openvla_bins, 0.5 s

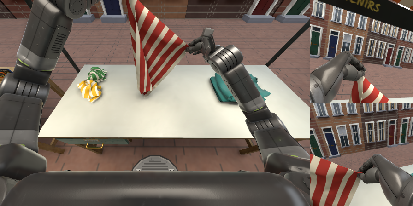R 165 -270 505, -54 -17 82, 50 -86 15, 0, tips 15 42 124, 21 51 126, 5 49 126, -13 47 122, -28 49 109. L -85 -397 355, 76 -18 62, 25 97 -2, 0, tips 12 -41 125, 21 -49 125, 5 -52 127, -13 -47 122, -27 -49 110. Base. Head 0 54. Camera 1446, 0 -58 -81

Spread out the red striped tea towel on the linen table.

131 99 108 129 159 92 0 128 128 128 128 128 128 128 128 128 128 128 128 128 128 128 107 125 139 149 116 187 0 128 128 128 128 128 128 128 128 128 128 128 128 128 128 128 128 128 128 128 128
